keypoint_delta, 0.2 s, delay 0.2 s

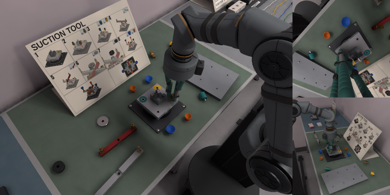R 103 591 428, -1 100 0, -68 -1 -73, 16. Camera 675, 0 82 58, 100 0 0

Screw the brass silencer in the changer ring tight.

R499499500510500511490500490
